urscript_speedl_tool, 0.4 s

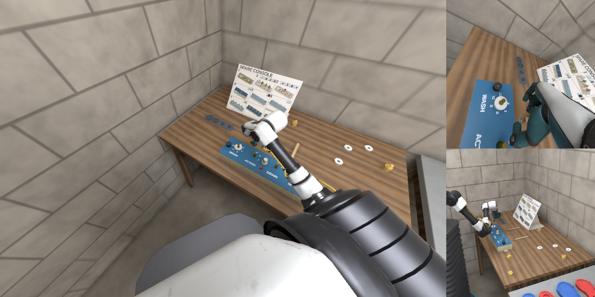R 126 567 493, 0 100 0, -44 0 90, 30, tips 16 16 107, 16 79 108, 6 43 74, -10 40 66, -21 39 59. Base. Head -25 52. Camera 704, 0 79 61, 100 0 0

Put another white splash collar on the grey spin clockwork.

speedl(in_tool([0.000, 0.001, 0.001, 0.00, 0.00, 0.00]), a=5)
rq_move(175)
set_thumb([0.000, 0.000, 0.000])
set_index([0.000, 0.000, 0.000])
set_middle([0.000, 0.000, 0.000])
set_ring([0.000, 0.000, 0.000])
set_little([0.000, 0.000, 0.000])
set_base([-0.101, -0.112, 0.004])
set_head([0.00, 0.00])
